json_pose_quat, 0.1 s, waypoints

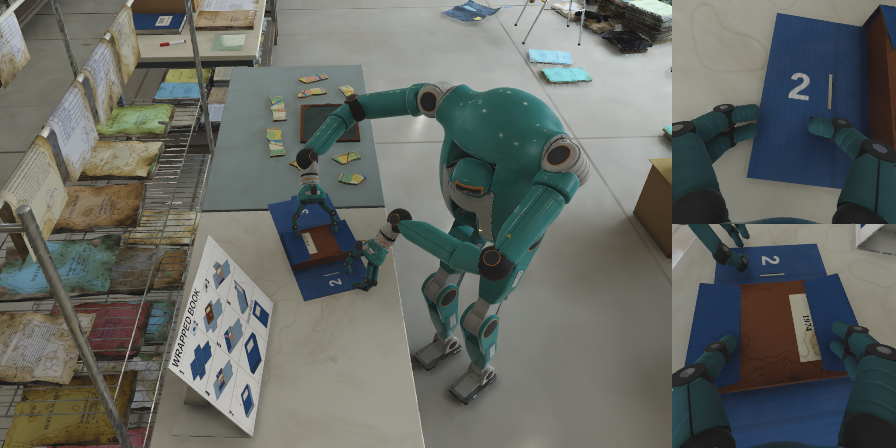R 493 -282 50, 36 65 -67, 90 -43 7, 106, tips 0 -62 145, 12 60 147, -12 61 146. L 522 -68 14, 62 -17 -77, -26 -97 0, 48, tips 0 32 130, 12 -31 130, -12 -34 132. Base. Camera 1323 889 1277, -47 -60 -64, -79 62 -1
{"right": {"position": [0.493, -0.282, 0.050], "rotation": [0.192, -0.764, -0.498, -0.361], "gripper": 0.106, "thumb": [0.000, -0.062, 0.145], "index": [0.012, 0.060, 0.147], "middle": [-0.012, 0.061, 0.146]}, "left": {"position": [0.522, -0.068, 0.014], "rotation": [0.046, 0.933, -0.123, 0.336], "gripper": 0.048, "thumb": [0.000, 0.032, 0.130], "index": [0.012, -0.031, 0.130], "middle": [-0.012, -0.034, 0.132]}, "base": [0.000, 0.000, 0.000]}

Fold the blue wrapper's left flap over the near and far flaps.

{"right": {"position": [0.493, -0.283, 0.036], "rotation": [0.183, -0.765, -0.501, -0.361], "gripper": 0.091, "thumb": [0.000, -0.054, 0.147], "index": [0.012, 0.061, 0.147], "middle": [-0.012, 0.053, 0.147]}, "left": {"position": [0.525, -0.063, 0.015], "rotation": [0.042, 0.933, -0.122, 0.337], "gripper": 0.046, "index": [0.012, -0.031, 0.131], "middle": [-0.012, -0.028, 0.131]}}
